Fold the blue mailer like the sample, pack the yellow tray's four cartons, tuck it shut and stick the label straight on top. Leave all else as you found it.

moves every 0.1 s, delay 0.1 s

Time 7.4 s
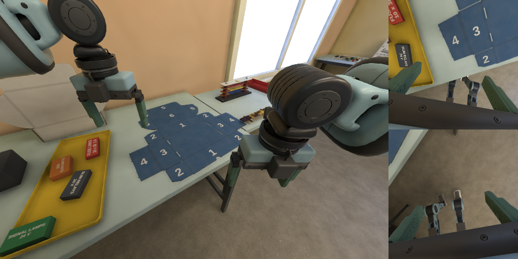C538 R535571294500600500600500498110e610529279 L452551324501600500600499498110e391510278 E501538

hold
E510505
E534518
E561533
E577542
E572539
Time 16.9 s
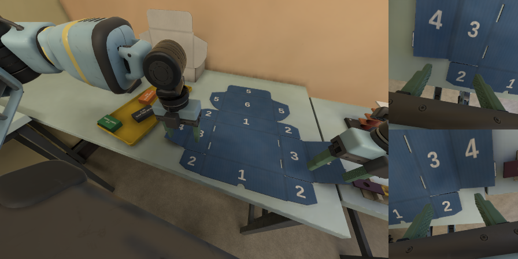C550 R580581285491600503595510469075e629537220 L492581312509600497595490469075e410520319 E522549

R489537493 L504537488e510514505
R497526498e500509499 L501527496e505512503
R500514499 L500514500
hold
R500503500
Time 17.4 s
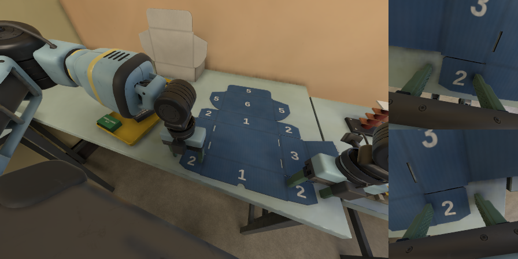C549 R574595281492600503595509469075e629542220 L494596305508600498595491469075e416525322 E522549

hold
L501503500
R496502501 L506502499
R491501502 L512501497
R488501502500499501500 L515501496
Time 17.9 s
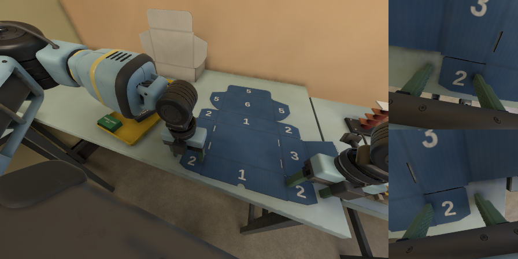C550 R574595281493600503595508469075e629542221 L495596305507600498595492469075e417525322 E522549

R489500503 L512499497500500499500
R491493503 L509493498
R491485503 L509484498
R488479503501500504500 L511478497499500496500
R485477504501500505500 L515476495499500495500
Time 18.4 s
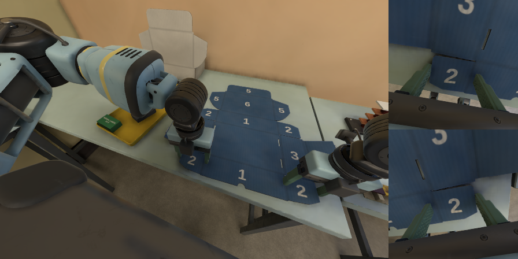C550 R571592281494600502595506469077e628541224 L498593304505600498595494470077e421523322 E522549

R480476506502499507500 L519476494498500493500
R477478508502499508484 L523477493497500492483e505492499
R476483508503500510500 L524482493497500490500e504494499
R475489509503500512476 L524488493496501488466
R477497508504499514500 L523497493495501486500
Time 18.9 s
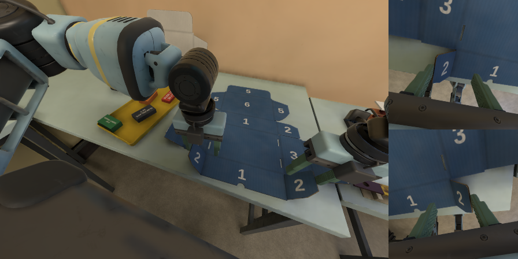C549 R563577284486599505594515469054e626536230 L507578302515599496594485470054e424517322 E522549

R479503508505500516484 L522504494495500485483
R480509508505500516500 L521510494495500484500
R481513508505500516492e503516492 L520514494495500484492
R483521507505500515500e504519489 L517521496495500485500
R486524506505500513500 L515524496496500487500
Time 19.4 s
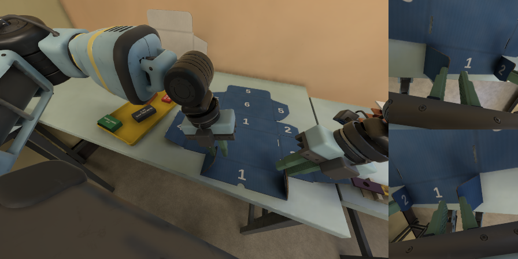C549 R552578287462592512587540472022e627541227 L518579298538592488587460472021e422524323 E522549

R489524504503500510500 L513524497497501490500
R491521503502500506500 L509521497498501494500
R494519502501500503500 L506519499499500497500e503510501
R496512501 L504512499
R498487501500500498500 L502487500501500502500
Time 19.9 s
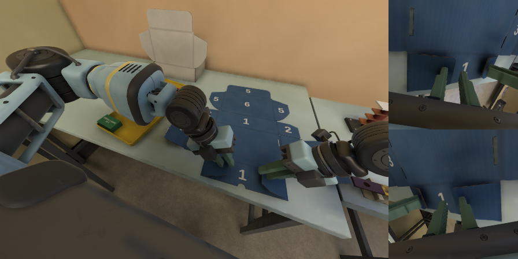C550 R546589289448584516580554474022e627550224 L523590296552584483580446474021e420535324 E522549

R501463500499500494508 L499464500502500506508
R513453497497500489500e499467510 L488453504503500510500
R525458494495500486540e499465506 L475457509504500514540
R536471503495500487540 L471470523504500514540
R543485514496500489530 L472484537504500512531
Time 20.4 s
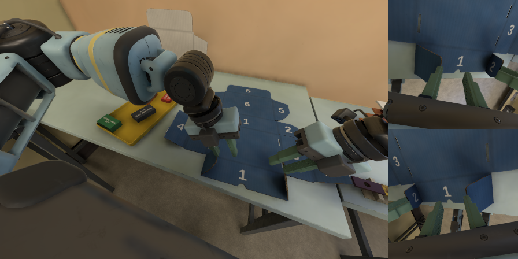C550 R553572288463592512588539472052e626537228 L517572299537592488588461472051e420520322 E522549

R545498525497500491500 L477498546503500510500e489495497
R543505531497500492500 L482504550502500508500e493501499
R539510535498500493500 L488509551502500507500e501503501
R535514539498500493500 L493513551502500506500
R530517542498500493500 L500516551502500506500
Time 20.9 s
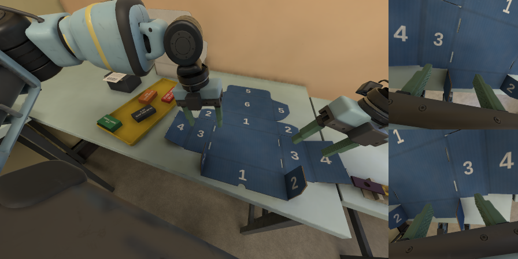C550 R576572303478597507592524470075e623536234 L507573325522597493593477470075e419521322 E522549

R526520544498500493500 L504519551502500506500
R524521545499500493500e477501533 L507520550503500507500
R522523543499500494500e475501531 L507522547503500506500e533507505
R519528537499500494500 L506527540502500505500
R514534528500500495500 L505533531502499504500
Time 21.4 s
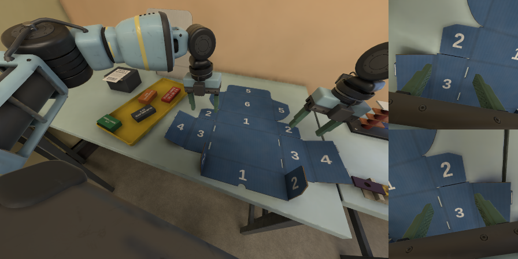C550 R589583326488599503594512469075e610537251 L510584351511599496594488469075e434527324 E522549

R508534516 L503533517
R503527505 L502526505
R500515500 L501514500
R500505500
hold
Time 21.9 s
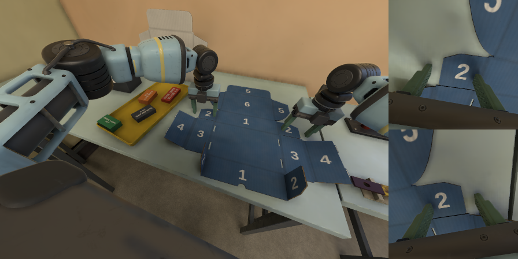C549 R592595332492600503595509470074e608542254 L511596358508600498595491470075e438533325 E522549

hold
R494503503 L507502498
R488502507500499501500 L513501496
R484501508500499501500 L516501494
R486500506 L512500496
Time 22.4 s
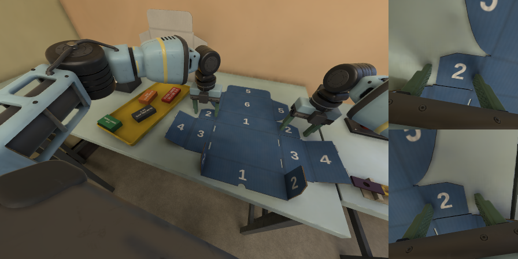C549 R589595334492600503595508470075e605542257 L514596357508600498595492470075e441533324 E522549

R491494503 L508493498
R491485502 L508485497e505489499
R488478503501499503500 L511478496500500497500e505487499
R485476504501499504500e496487503 L514476494499500496500
R481477506502499505500 L519476493498500494500
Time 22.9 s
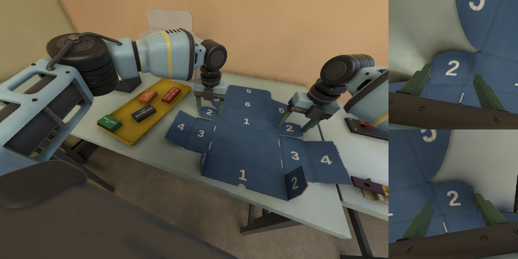C550 R587589335493600502595507469076e604539257 L516590356507600498595493471076e443529324 E522549

R477478508502499507484 L522477492498501493484
R476483508503499509500 L524482492497501492500
R476488508503500511467 L525489491496501489476
R476498508503500513500 L524497493496500487500
R478504508504500514484 L522504493495500486484
